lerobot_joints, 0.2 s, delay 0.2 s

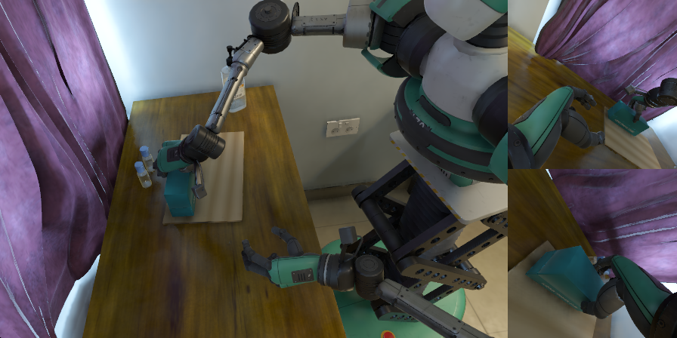R joints 98 33 -112 85 45 -83 69, 601 -253 853, -13 -50 -86, 96 -27 1, 52, tips 13 13 124, 24 79 125, 6 80 125, -10 43 56, -22 42 51. L joints 40 60 -74 122 134 27 1, 457 34 880, 27 -93 -25, -96 -28 1, 54, tips 15 -12 125, 24 -82 126, 6 -81 125, -10 -40 66, -22 -39 59. Torso joints 238. Base. Camera 548 428 1508, -15 -68 -72, -96 27 -6
{"right_j1.pos": 97.7, "right_j2.pos": 33.4, "right_j3.pos": -111.6, "right_j4.pos": 84.9, "right_j5.pos": 45.5, "right_j6.pos": -83.3, "right_j7.pos": 68.6, "right_grip.pos": 54, "right_thumb_x.pos": 13.4, "right_thumb_y.pos": 12.7, "right_thumb_z.pos": 123.9, "right_index_x.pos": 23.9, "right_index_y.pos": 79.3, "right_index_z.pos": 125.3, "right_middle_x.pos": 6.4, "right_middle_y.pos": 80.0, "right_middle_z.pos": 125.0, "right_ring_x.pos": -9.9, "right_ring_y.pos": 43.1, "right_ring_z.pos": 55.9, "right_little_x.pos": -21.9, "right_little_y.pos": 42.0, "right_little_z.pos": 50.7, "left_j1.pos": 39.5, "left_j2.pos": 60.2, "left_j3.pos": -73.9, "left_j4.pos": 122.3, "left_j5.pos": 134.5, "left_j6.pos": 26.9, "left_j7.pos": 0.7, "left_grip.pos": 57, "left_thumb_x.pos": 14.7, "left_thumb_y.pos": -12.2, "left_thumb_z.pos": 124.6, "left_index_x.pos": 24.0, "left_index_y.pos": -81.8, "left_index_z.pos": 125.8, "left_middle_x.pos": 6.4, "left_middle_y.pos": -81.5, "left_middle_z.pos": 125.3, "left_ring_x.pos": -9.6, "left_ring_y.pos": -40.2, "left_ring_z.pos": 65.8, "left_little_x.pos": -21.5, "left_little_y.pos": -39.3, "left_little_z.pos": 59.3, "t1.pos": 238.1, "forward.pos": 0.0, "left.pos": 0.0, "turn_left.pos": 0.0}

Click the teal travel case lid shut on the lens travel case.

{"right_j1.pos": 97.2, "right_j2.pos": 34.2, "right_j3.pos": -111.5, "right_j4.pos": 85.8, "right_j5.pos": 44.6, "right_j6.pos": -82.4, "right_j7.pos": 69.8, "right_grip.pos": 39, "right_thumb_x.pos": 15.4, "right_thumb_y.pos": 45.6, "right_thumb_z.pos": 116.0, "right_index_x.pos": 22.4, "right_index_y.pos": 62.7, "right_index_z.pos": 122.6, "right_middle_x.pos": 6.3, "right_middle_y.pos": 63.9, "right_middle_z.pos": 121.3, "right_ring_x.pos": -10.2, "right_ring_y.pos": 42.5, "right_ring_z.pos": 55.8, "right_little_x.pos": -21.5, "right_little_y.pos": 42.0, "right_little_z.pos": 50.6, "left_j1.pos": 39.5, "left_j2.pos": 60.2, "left_j3.pos": -73.9, "left_j4.pos": 122.3, "left_j5.pos": 134.4, "left_j6.pos": 26.9, "left_j7.pos": 0.8, "left_grip.pos": 57, "left_thumb_x.pos": 14.8, "left_thumb_y.pos": -12.2, "left_thumb_z.pos": 124.6, "left_index_x.pos": 24.0, "left_index_y.pos": -82.5, "left_index_z.pos": 125.0, "left_middle_x.pos": 6.4, "left_middle_y.pos": -82.0, "left_middle_z.pos": 125.7, "left_ring_x.pos": -9.7, "left_ring_y.pos": -40.2, "left_ring_z.pos": 65.6, "left_little_x.pos": -20.8, "left_little_y.pos": -39.4, "left_little_z.pos": 59.5, "t1.pos": 238.2, "forward.pos": 0.0, "left.pos": 0.1, "turn_left.pos": 0.0}
